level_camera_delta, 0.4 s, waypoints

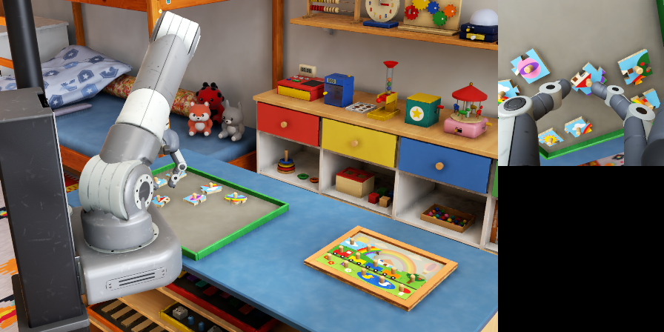R -275 764 1683, 0 100 -1, -96 0 -29, 28, tips 0 -27 176, 30 123 159, 0 25 178, -30 125 157. Base. Camera 845, -1 39 92, 100 2 0

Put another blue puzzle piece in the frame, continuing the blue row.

R480519510501492500501t500499500i500502498m500501500r500500500 B500500500
